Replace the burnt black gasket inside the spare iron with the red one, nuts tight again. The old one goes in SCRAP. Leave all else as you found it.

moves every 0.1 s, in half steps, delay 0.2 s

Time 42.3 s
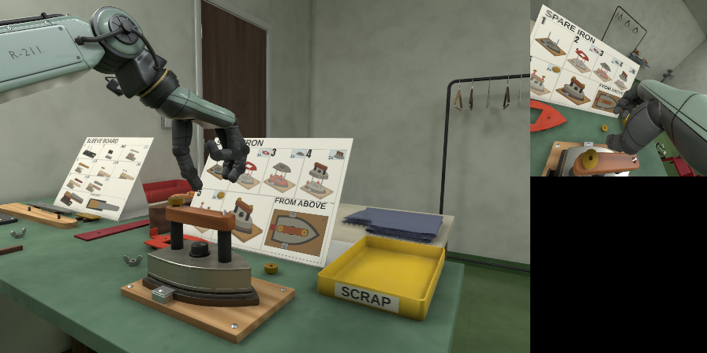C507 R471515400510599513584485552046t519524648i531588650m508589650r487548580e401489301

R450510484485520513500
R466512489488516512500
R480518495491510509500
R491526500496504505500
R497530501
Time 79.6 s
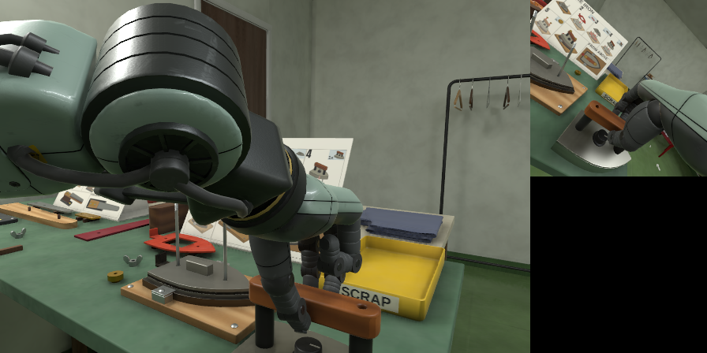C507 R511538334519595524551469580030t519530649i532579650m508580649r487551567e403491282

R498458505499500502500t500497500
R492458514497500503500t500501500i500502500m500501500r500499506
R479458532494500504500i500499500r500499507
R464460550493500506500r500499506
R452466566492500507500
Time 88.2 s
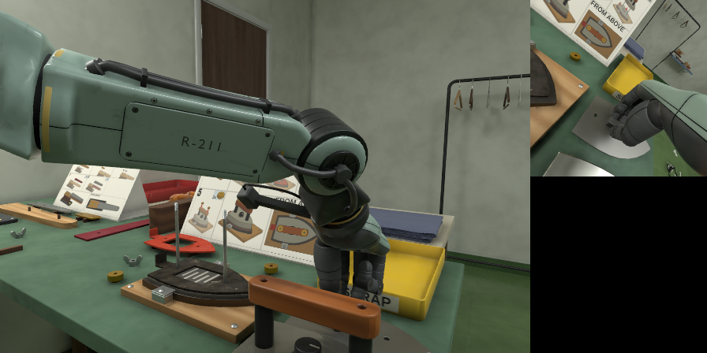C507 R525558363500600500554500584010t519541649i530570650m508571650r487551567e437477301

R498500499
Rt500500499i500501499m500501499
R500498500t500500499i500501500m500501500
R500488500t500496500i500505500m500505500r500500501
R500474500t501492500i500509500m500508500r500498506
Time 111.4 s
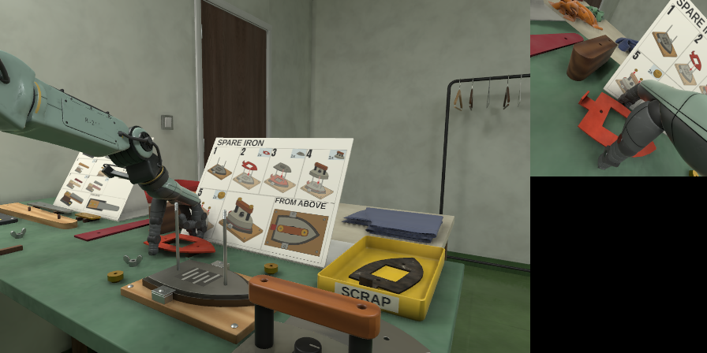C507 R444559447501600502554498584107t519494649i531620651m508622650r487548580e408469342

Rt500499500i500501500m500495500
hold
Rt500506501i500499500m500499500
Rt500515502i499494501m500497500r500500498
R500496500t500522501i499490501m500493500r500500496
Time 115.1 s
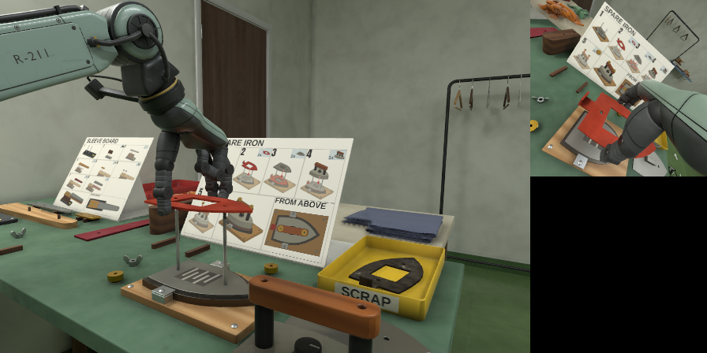C507 R468524389501600499555500584100t519499649i531618650m508618650r487551567e403490297

R498508499
R500504500
R500502500
hold
hold
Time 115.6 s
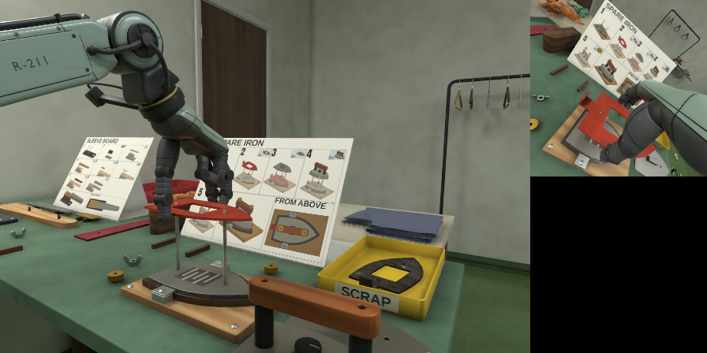C507 R468526389501600499555500584100t519499649i531618650m508618650r487551567e403490297

R500516500
R500532500
R498542499
R498546499
R500550500
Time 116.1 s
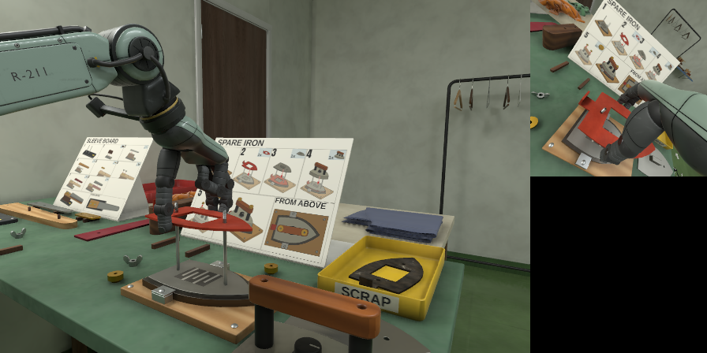C507 R468532389501600499555500584100t520499649i531618650m508618650r487551567e402490296

R500550500
R499550497
R499548497
R500542500
R500534500
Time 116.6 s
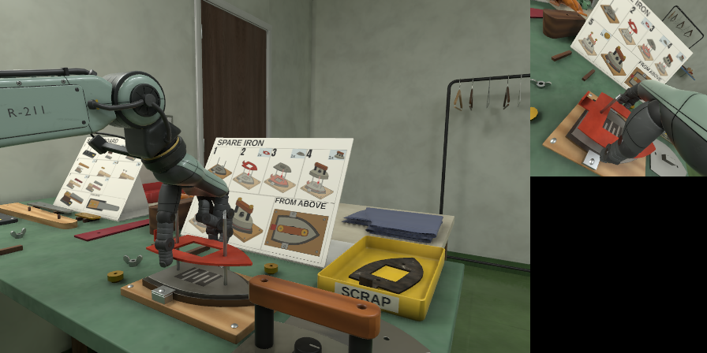C507 R468546389501600499555500584100t520499649i531618650m508618650r487551567e401490295

R498526499
R498518499
hold
R501502498
hold
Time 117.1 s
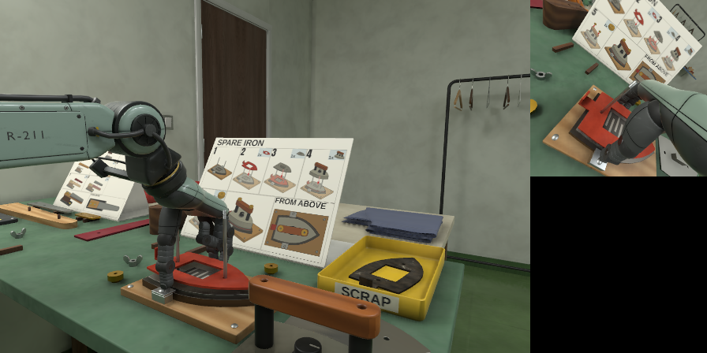C507 R468552389501600499555500584100t520499649i531618650m508618650r487551567e401490295

hold
R498504499t500514501i499492501m500492500
Rt500505500i500497500m500497500
Rt500499500i500501500m500501500
hold
R499502497t500499500i500501500m500501500
R499500497i500501500m500501500
R500488500t500497500i500502500m500503500
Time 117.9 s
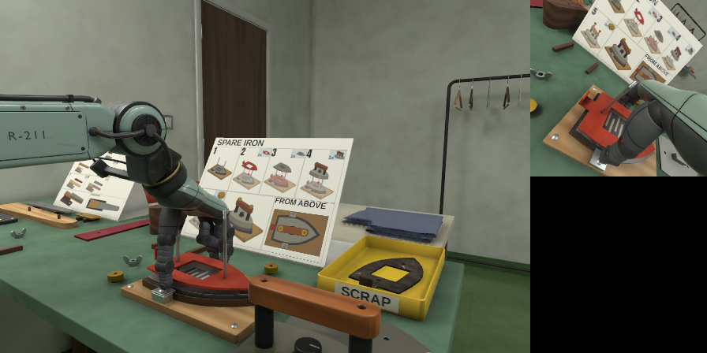C507 R468552389501600499555500584104t520497649i531620650m508620650r487551567e401490295

R500476500t500491499i500502500m500506500r500499503
R500482500t500492499i500504499r500499506
R500494500i500503500m500502500r500499506
Rt500499500i500501500m500498500r500499507
Rr500499506
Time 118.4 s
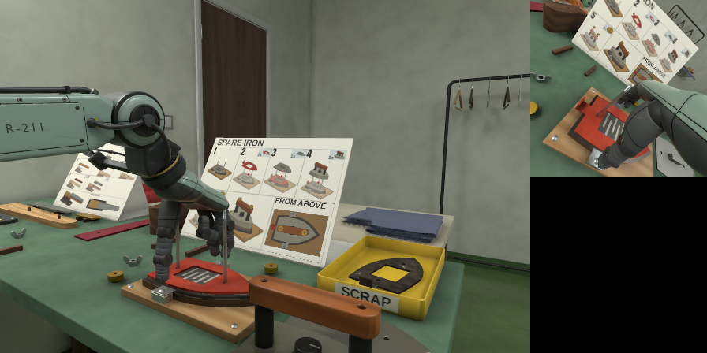C507 R468549389501600499555500584115t520489648i531624649m508626650r487550572e401490295

R500498500t500506501i499495501r500498506
R500482500t500510501i499493501m500496500r500499503
R500464500t500512500i500490500m500493500
R500446500t500511500i500490500m500490500
R500438500t500510500i500490500m500489500
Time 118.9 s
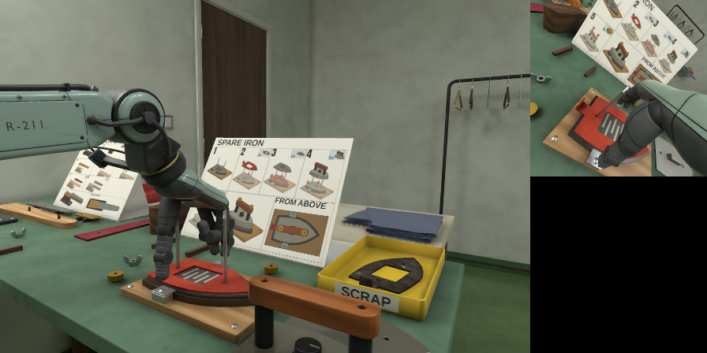C507 R468546389501600499555500584105t520496649i530618650m508622650r487548580e401490295

R503450499t500510500i500490500m500489500
R506468496501500498500t500511500i500490500m500489500
R520486489504500495500t500511500i500489500m500489500
R538500480509500491500t500511500i500489500m500489500
R557512471514500484500t500510500i500489500m500489500
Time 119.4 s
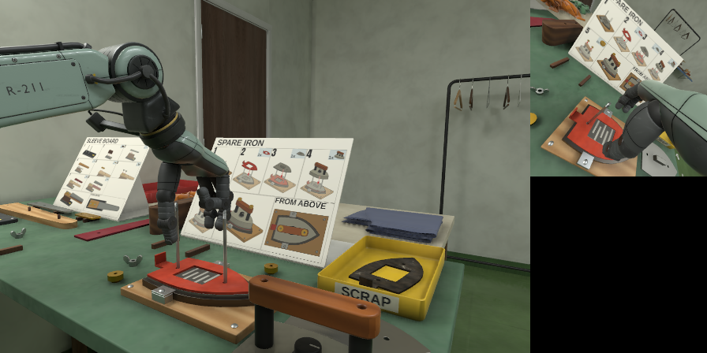C507 R469534389502600501555498584071t520512649i531602650m508605650r487548580e401490294

R573520461518500480500t500509500i500489500m500489500
R580526455521500479500t500507500i500495500m500489500
R583528457520500480500t500501500i500495500m500495500
R585530458512500488500t500502500i500498500m500496500
R587530458501500498500t500502499i500496499
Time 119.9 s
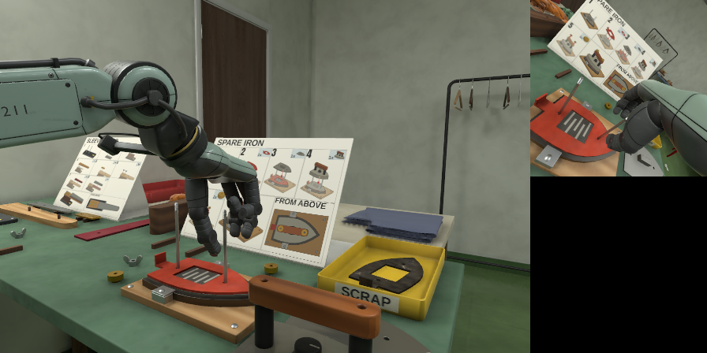C507 R488538380518597516552477582042t520526649i531587650m508587650r487548580e400491288

R590528462490500508500t499500500i500499500m500499500
R591528464483500519500t500501500i500499500m500499500
R588526465479500521500t500507499i500497499m500496499r500500498
R580522468480500520500t500501500i500499500m500499500r499500500
R563516474484500515500i500502500m500501500r500500501
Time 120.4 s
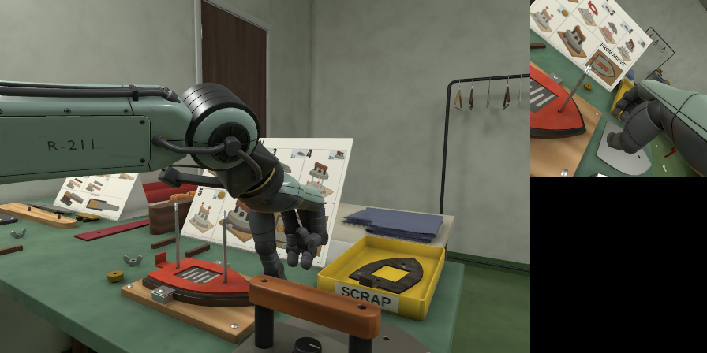C507 R513547369511599511553485583038t519527648i531584650m508585650r487548580e421485296

R543510482489502510500
R522504490
R508500497497500501500
hold
hold
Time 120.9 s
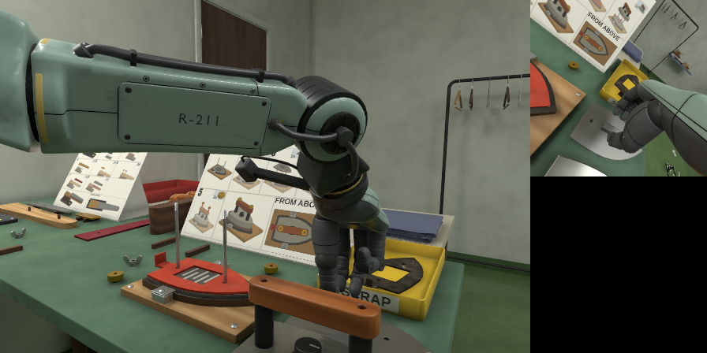C507 R525550363500600500554500584037t519528648i531585650m508585650r487548580e436479301

hold
hold
R500510500501496498500t500503500i500497500m500497500
R503520499501494498500t500504500i500496500m500496500
R503526499500494500500i500496500m500496500
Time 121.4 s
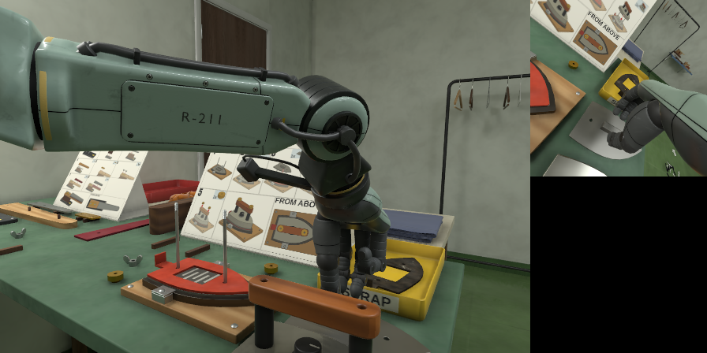C507 R525551363500600500553500585037t519529648i531584650m508584650r487548580e436478301

R502528501t500503500i500496500m500496500
R500526500t500503500i500496500m500496500
R500518500t500503500i500496500m500496500
R500508500t500503500i500496500m500496500
R500502500t500503500i500496500m500496500
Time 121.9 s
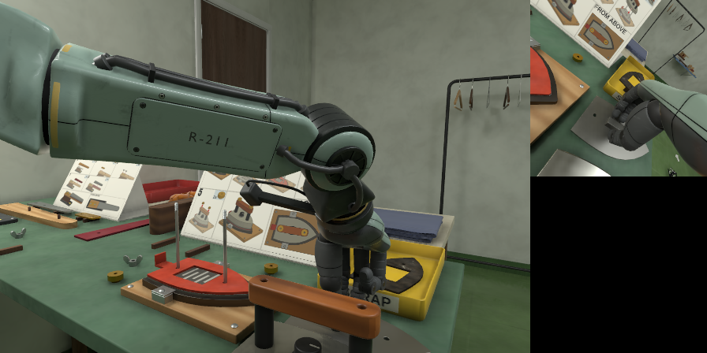C507 R526558363500600500551500586024t519534648i531578650m508578650r487548580e439476302

Rt500503500i500496500m500496500
Rt500503500i500496500m500495500
Rt500504500i500496500m500495500
Rt500504500i500495500m500495500
Rt500501500i501500500m500501500
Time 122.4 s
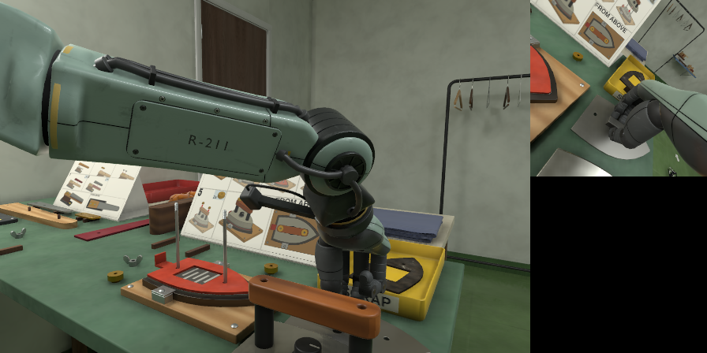C507 R526558363500600500551500586014t520538649i531572650m508571650r487548580e439476302

Rt501508498i499496499m500496498r500500498
Rt502518494i498492497m499492496r500500496
Rt502524491i498488495m499488494
Rr500500496
R500496500t502523492i498488496m500487495r500500497
R500480500r500500497
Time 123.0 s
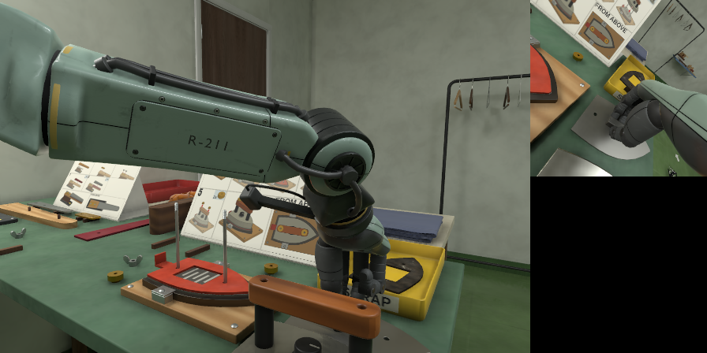C507 R526558363500600500551500586010t520541648i531570650m508570649r487548576e439476302

R502458501r500500497
R501432503
R497412503m498488494r500501497
R489402504500502500500
R483402508r500501497
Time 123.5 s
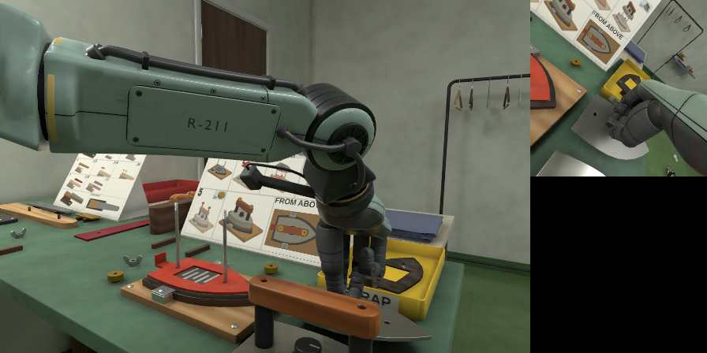C507 R526547363500600500551500586010t520540648i530570650m509570650r487549572e435479300

R469406515
R458414520r500501498
R444428527
R430442534499502502500r500502499
R420458541
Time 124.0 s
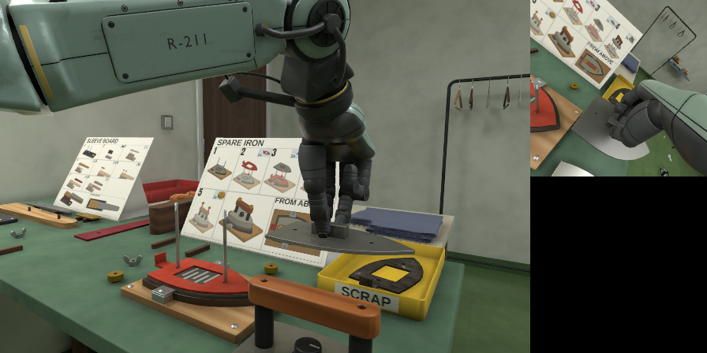C507 R518522367501600500552499586010t520540648i530570650m508570650r487550568e429482300

R412474543
R408488544
R408496544501502503500
R408500544
R410502543
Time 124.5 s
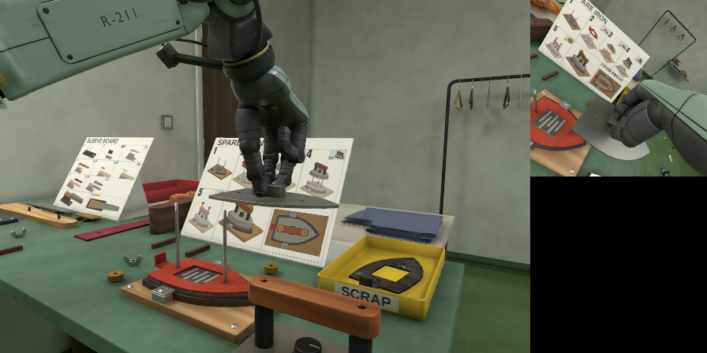C507 R494514378501600500553500585010t520540648i530570650m508570650r487552567e415486301

R419506538500500500500
R430508532
R453510520
R475512511
R491510505
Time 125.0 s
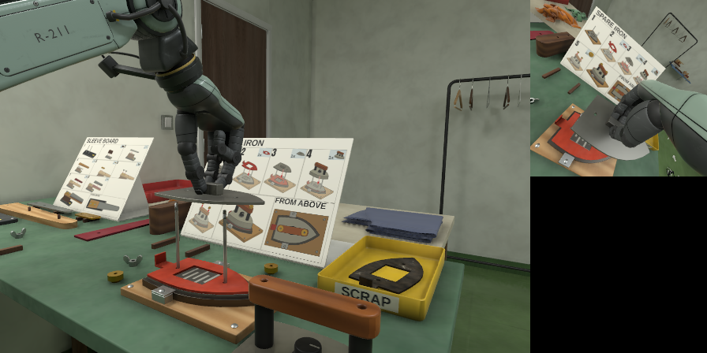C507 R472516388501600500554500584010t520540648i530570650m508570650r487552567e406489299

R497504501
R500500500
hold
hold
R500500500
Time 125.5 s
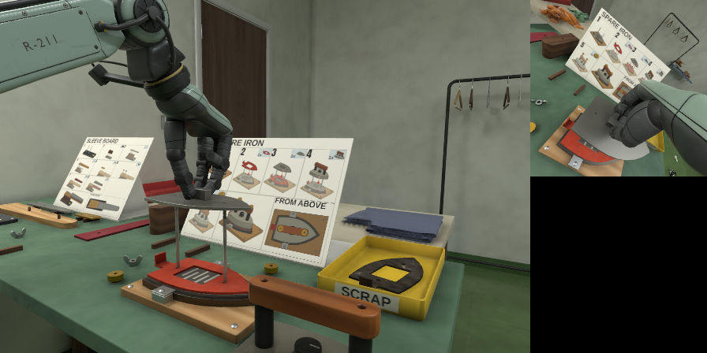C507 R470518389500600500554500584010t520540648i530570650m508570650r487552567e405489299

R500504500500498500500
R498506499
R498508499
R500508500
R500508500
R500508500
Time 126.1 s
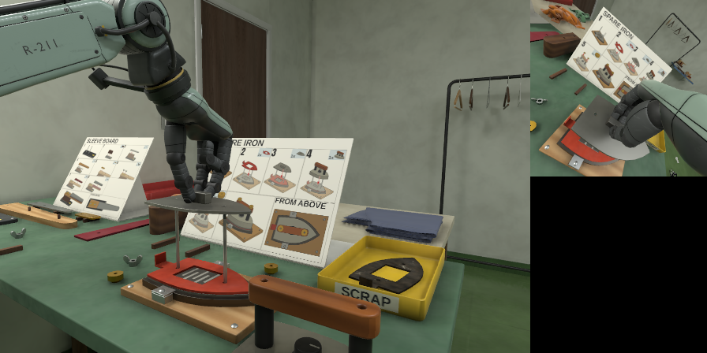C507 R470520389500600500553500585010t520540648i530570650m508570650r487552567e405489298

hold
R498500499
hold
R500498500
hold
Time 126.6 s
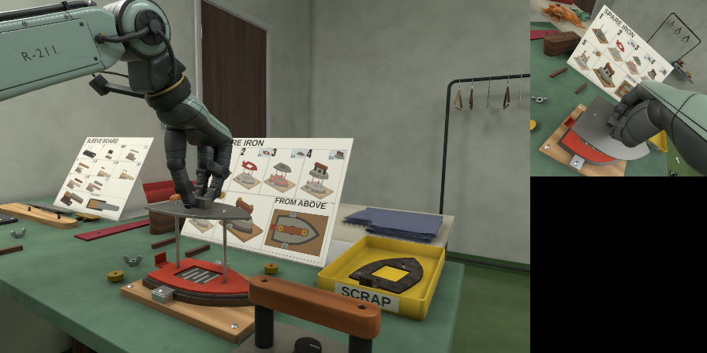C507 R470522389500600500553500585010t520540648i530570650m508570650r487552567e404489298

R500500500
R500516500
R500532500
R498542499
R498548499
R498550499
R500550500
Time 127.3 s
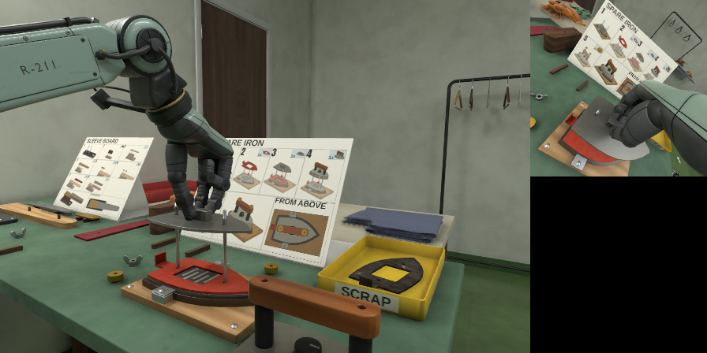C507 R470530389500600500553500585010t520540648i530570650m508570650r487552567e403490296

R500550500
R500548500
R500542500
R498534499
R499524497
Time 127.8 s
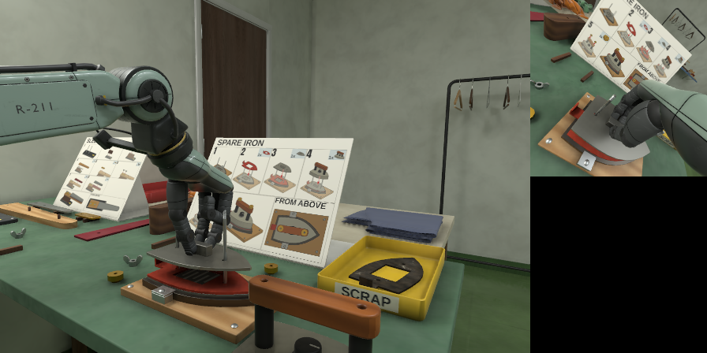C507 R470544389500600500553500585010t520540648i530570650m508570650r487552567e402490295

R499518497
R500508500
R500502500
hold
hold
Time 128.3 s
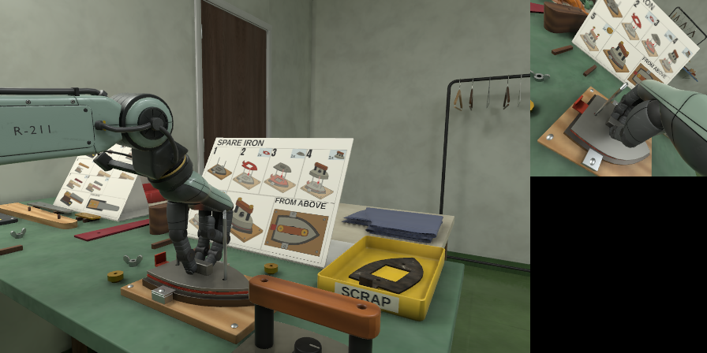C507 R470550389500600500553500585010t520540648i530570650m508570650r487552567e402490295

R500500500t501518495i499491497m500491496
R500502500t500506499i500497499m500497499
R500500500498500499500t500500499i500501500m500501500
Rt500500499
R500500500t500499500i499501500m500501500
R500496500
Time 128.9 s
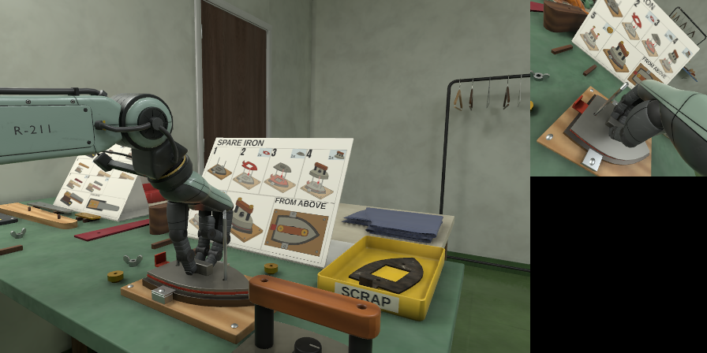C507 R470550389501600500553500585014t520538648i531571650m508571650r487552567e402490295

R498478499t500498500i500503500m500503500
R498458499t500494500i500507500m500508500r500498503
R500438500t500491500i500510500m500511500r500497507
R501422498500500500500t500489500i500512500m500512500r500497508
R505414494502500496500t500489500i501511500m500511500r500499507
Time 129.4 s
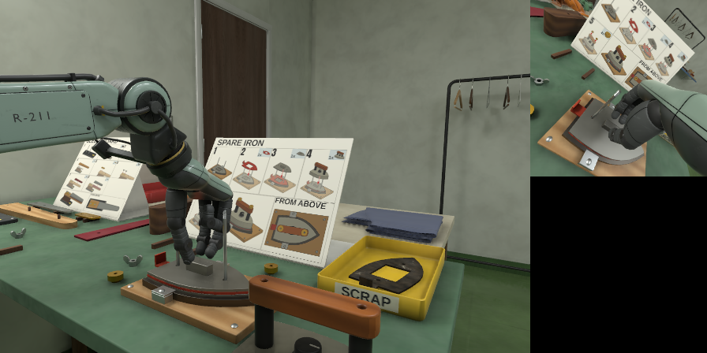C507 R469541389501600500553500585027t519532649i530578650m508579650r487550570e402490295

R508414486502500495500t500489500i501511500m500510500r500500505
R516428474503500493500t500494500r500500504
R526446461503500493500
R540464446501500492500
R551480431501500492500
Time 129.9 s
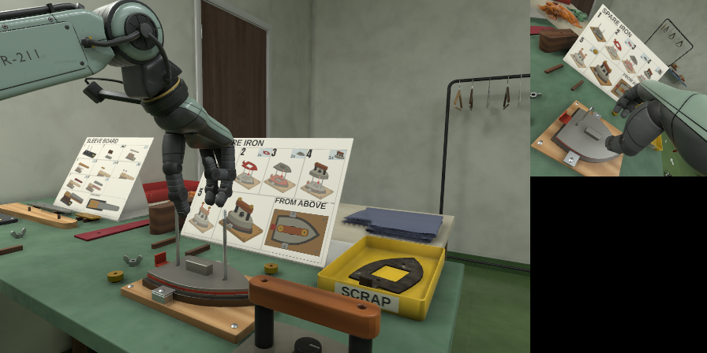C507 R473520384507600503553494585054t519520649i531593650m508592650r487548579e402490294

R555496422504500491500
R558510416504498491500
R559522415503500488500
R560528417503500488500
R558530416503500488500
